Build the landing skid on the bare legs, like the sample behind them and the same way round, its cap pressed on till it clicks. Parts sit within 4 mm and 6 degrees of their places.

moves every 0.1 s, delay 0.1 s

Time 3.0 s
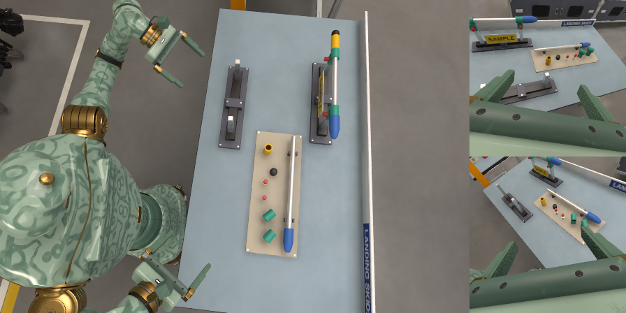C573 R470677249548563562577504436110e449691162 L465682376572556460448505414110e386711408

hold
R499496500e496493496 L499496500
R498488500e489480490 L498489500e497488501
R498480499500500499500e485469488 L498480500e495479501
R498475499e485465490 L498475499500500499500e495473502
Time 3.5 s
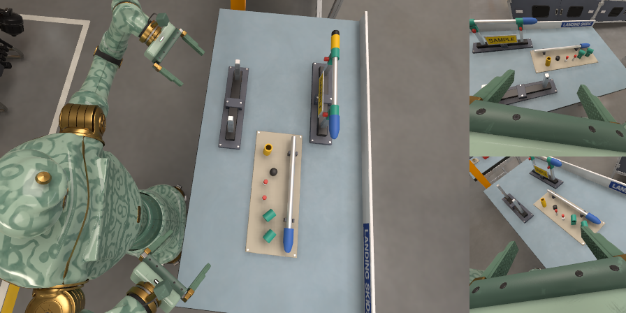C573 R469672249548562561577504436110e445684159 L465678376572556460448505414110e385706408

R499474500e488467493 L499474500e496472502
R500477500e489471495 L501478500500500500500e497475501
R501484500e488476494 L501484500e496479499
R501493500500500501500e491486495 L501492500e496488499
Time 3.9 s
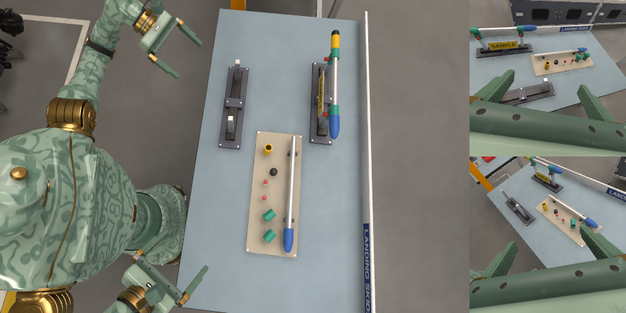C573 R469663249548562561577503436110e440671156 L465668376572556459448505415110e383695409

Re496495497
hold
hold
hold
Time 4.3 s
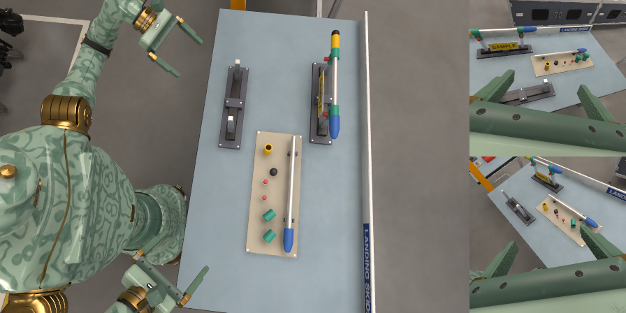C573 R470663249548563561577504436110e439669155 L466668376572556459448505415110e382695409

hold
B504506496
L500500500 B510517490
B517528483
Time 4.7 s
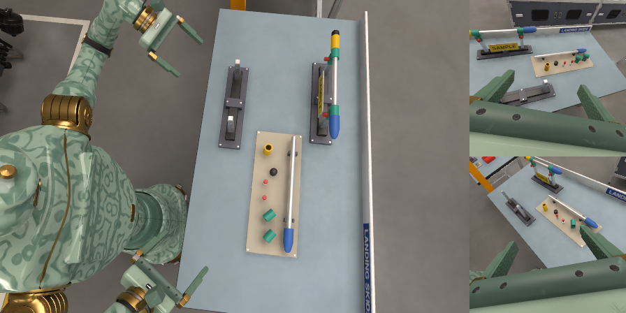C573 R471662250549562561575504435110e439669158 L470667378572556458447505416110e386695412

B522535479
B525537477
R500500499 B523535478
B518528482
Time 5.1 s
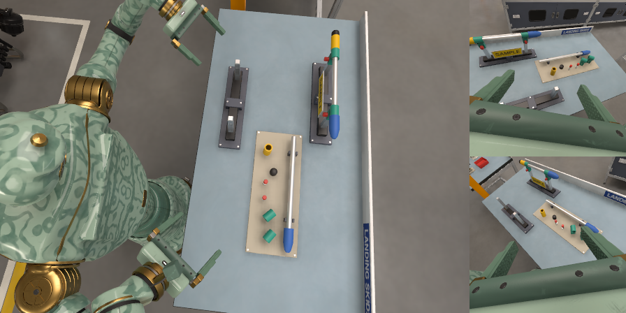C573 R480663260553563557571504430110e441669169 L487668387569556453441505419110e404695425

B511518489
hold
hold
hold
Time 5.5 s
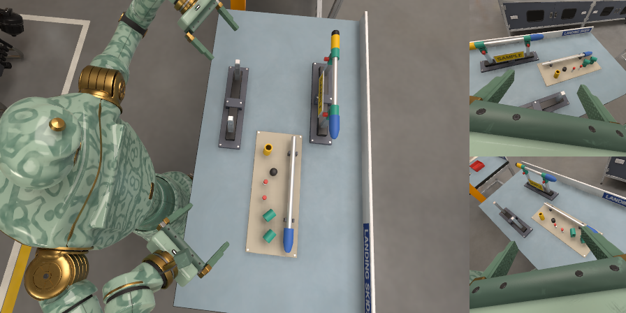C573 R481662262554563556570504429110e442669172 L489668389568556453440505420110e410695429

hold
hold
hold
hold
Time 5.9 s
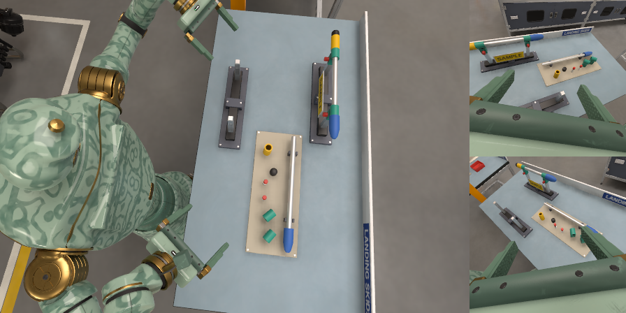C573 R482662262554563556570504429110e442669172 L490668389568556453440505420110e410695429

hold
hold
hold
L503499493503507500460
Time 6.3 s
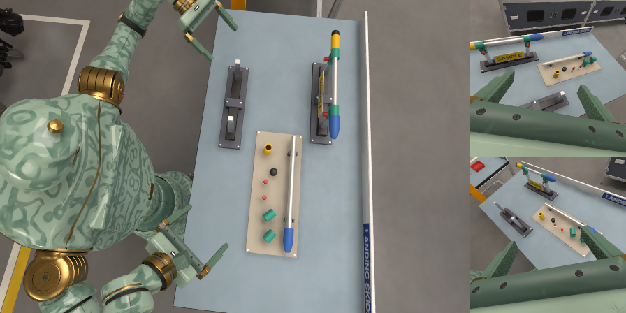C573 R481662262554563557570504429110e442669172 L490668388568556452440505421110e410695429

L506499485507515499460
L510502477509524498460
L513505471509531496486
L513508468507535493500
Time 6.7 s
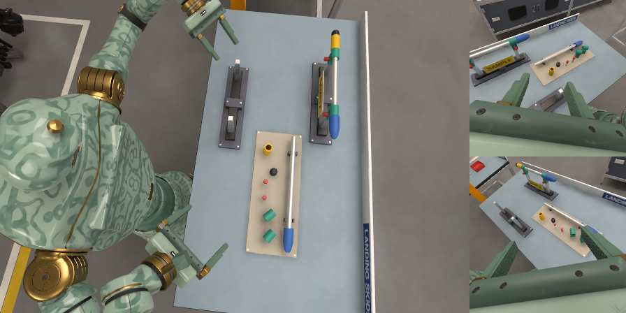C573 R481662262554563556570504429110e442669172 L493669380552561440418515444057e414684432

L512511467503535491500
L511513467496532487500
L511513466490527483500
L511515464485518479500
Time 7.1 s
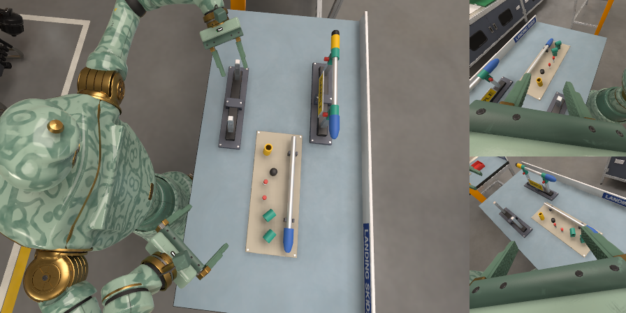C573 R481662262554563556570504429110e442669172 L499675364528548417407534488057e418670432

L511517463481509477500
L512522467480498479500e495526500
L513527473480489482500e491543498
L513531474480483485500
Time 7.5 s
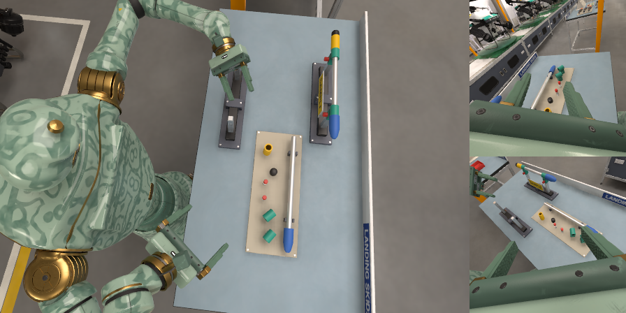C573 R481662262554563556570504429110e442669172 L504685350542513410421553471057e417678432

L514531472480479488500
L514528466480477492500
L515526461480477495500
L515526458482477499500
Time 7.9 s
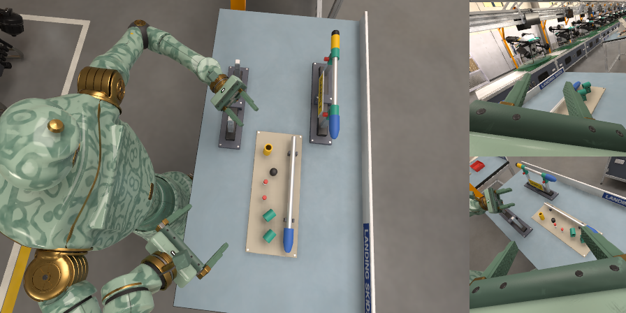C573 R481662262554563556570504429110e442669172 L510696338565487425439549438057e415710421

L515529457485477503500
L515532457488478508500e516549448
L515535457492480513500e519541445
L517536456498484517500e527529448
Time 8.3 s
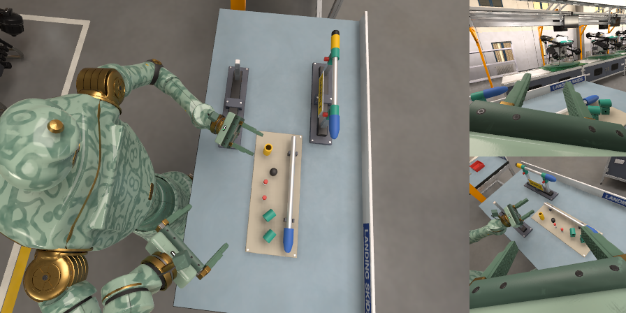C573 R481662262554563556570504429110e442669172 L517710320587484452458530414057e422732399

L518537454503488521500
L518537453507494524500
L516537453511499525500
L513536454512505526500
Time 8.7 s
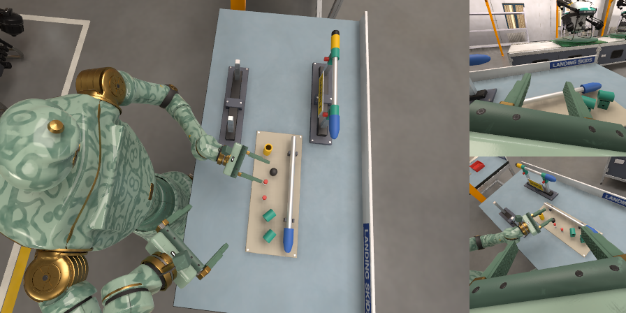C573 R481662261554563556570504429110e442669172 L525726301591517463459526412057e437736380

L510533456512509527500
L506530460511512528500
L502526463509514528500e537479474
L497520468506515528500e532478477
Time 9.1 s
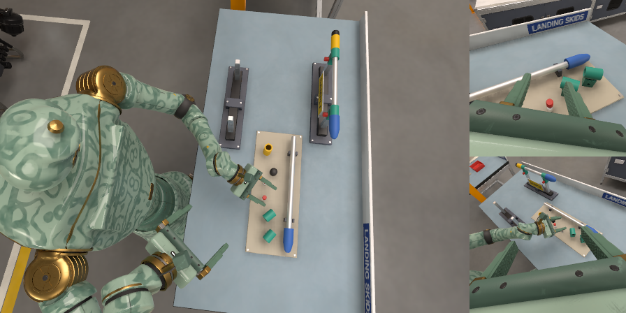C573 R482662261554563556570504429110e442669172 L528740284571555456437520425057e454729368

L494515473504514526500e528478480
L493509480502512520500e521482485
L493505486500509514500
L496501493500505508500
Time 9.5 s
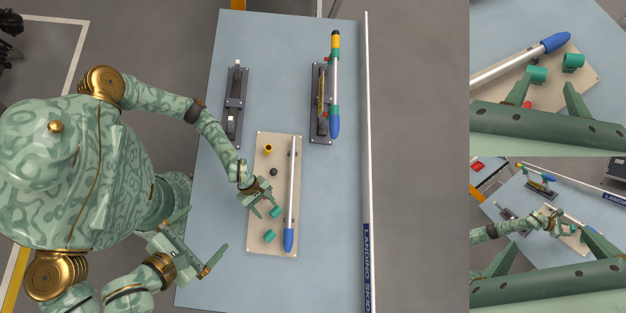C573 R482662261554563556570504429110e442669172 L526745275542575448422501438057e462722361

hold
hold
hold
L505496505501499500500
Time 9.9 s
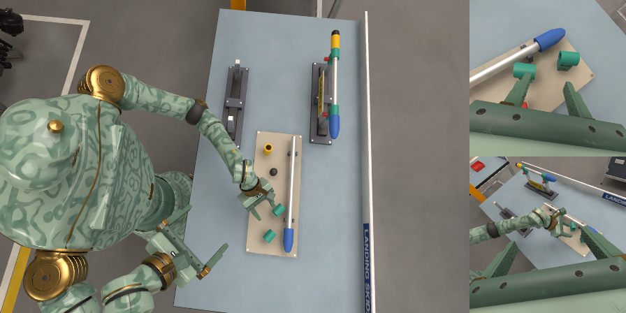C573 R481662261554563557570504429110e442669172 L526744275540576449421500439057e463721361

L511493511503498501500
L516492514502496501500
L518494515500493501500
L515501510500494501500
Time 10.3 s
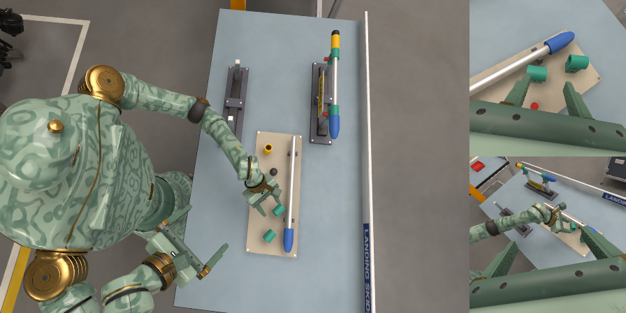C573 R481662261554563557570504429110e442669172 L532742280542577453425500434057e466718362

L510507504500496501500
L505506501
hold
hold
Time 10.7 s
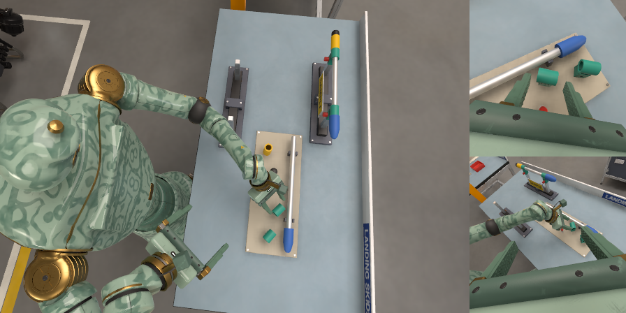C573 R482662261554563557570504429110e442669172 L535744281543578454427500431057e466718361

hold
L502505497
L505511494
L508518490499501499500
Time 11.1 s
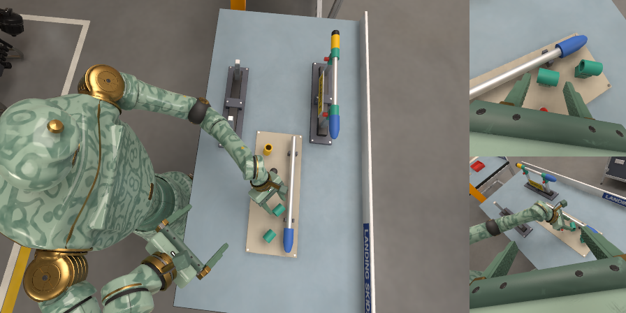C573 R481662261554563557570504429110e442669172 L536746280543578454427500431057e466718359

L509523488
L508521490
L506515493
L503507497
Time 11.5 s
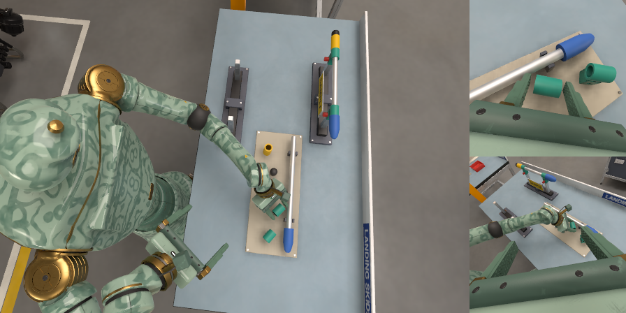C573 R482662261554563557570504429110e442669172 L540755276543577453427500432057e466718354

L500502499
hold
hold
R500500500500500500460 L500500500500500500460
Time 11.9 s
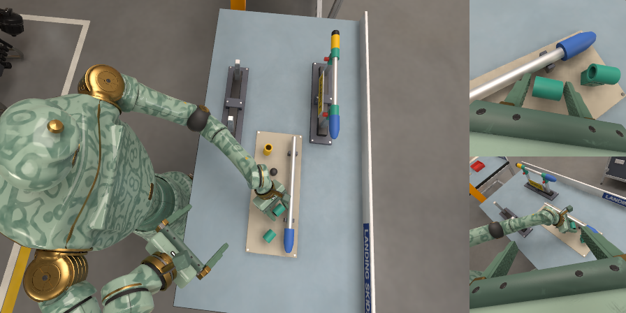C573 R481662261554563557570504429110e442669172 L540755275544577453427500432057e466719353

R500500500500500500460 L500500500500500500460
R499499500500500500460 L500500500500500500460
R499499500500500500480 L500499500500500500490
L500499500500500500490
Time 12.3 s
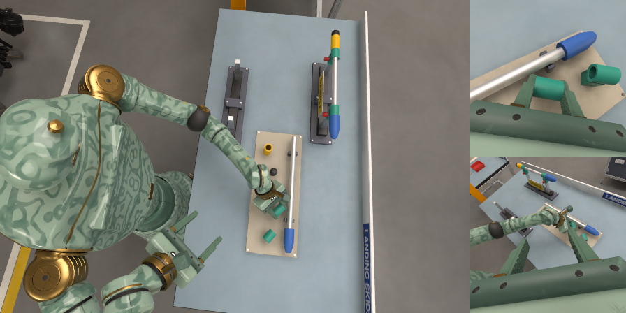C573 R481662261554563557570504429057e442669172 L540756275544577453427500432040e466719353

L499499500500500500490
hold
R500505495498500499500 L500497501
R500513486495499498500 L500493501
R500522473491498497500 L500486500
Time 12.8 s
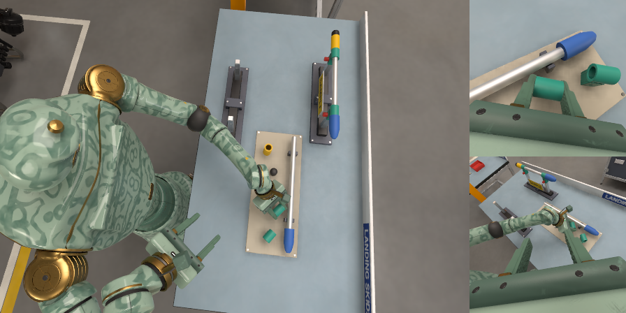C573 R482665259554564555571501429057e439670170 L540754276544577453427500432040e466718354

R500531461488497497500 L499479500
R498538454486495497500 L497472512501497500500e502497510
R495542450486494498500 L494467530501494501500e500499523
R490542455489491501500 L491465548502491502500e498498535
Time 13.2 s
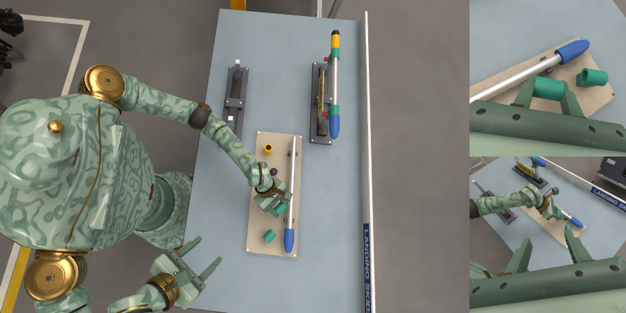C573 R481680240553571546575485436057e417674160 L539743281546577456430500429040e467717359

R486542465494486503500 L489467559503489502500
R489536483505485504500 L488469565503488501500
R496526502519489505500 L488471567503488501500
R507516513529497504500 L489474568503488501500
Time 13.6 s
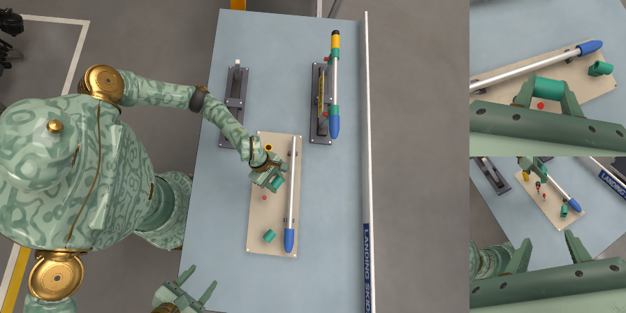C573 R477696232539569561587494451057e397669156 L534730307551579466443502418040e464715379

R518511514533507504500 L489477569502488501500e485488547
R524510510533515505500 L489479570501489501500e480488547
R526513507531521506500 L489482571500489500500e474486548
R524515506528523507500 L489485572499489500500e469484549
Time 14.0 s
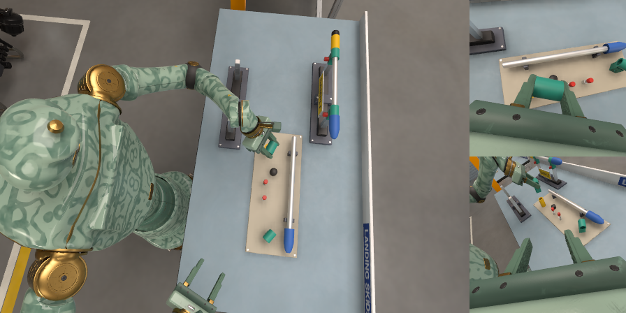C573 R486701237549538578576525440057e397671156 L529721336556579476457503410040e456709399

R520515506526522508500 L489487573498490500500e464482547
R515512506523520508500 L490489569498490499500
R511510505519517507500 L491490564498490499500
R511509506521517508500 L491492550499492499500
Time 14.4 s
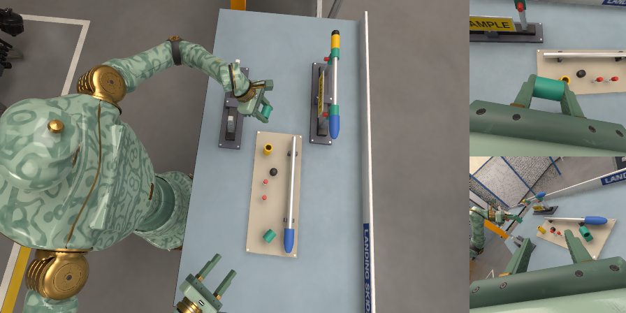C573 R492706238566522571555551434057e399679157 L526717362560578481469501405040e440701417

R514511506526521510500e500552511 L493494533500493499500
R519515506528525512500e504561518 L497497517
R523521507526526515500e511561524 L499499507500498500500
R525525510521524517500
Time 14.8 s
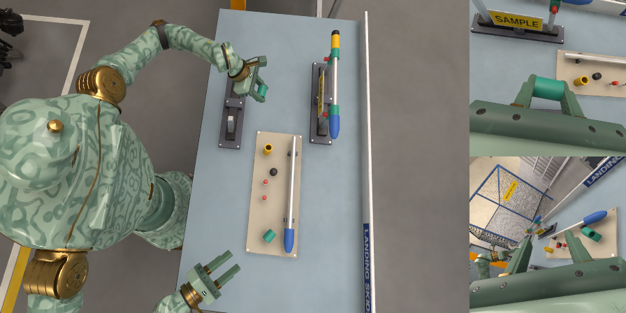C573 R499712240584511553524580445057e401702164 L524715374562577486477501403040e434697422

R526528514514522519500
R525528517506519520500
R524526519499516521500
R522524519493513521500
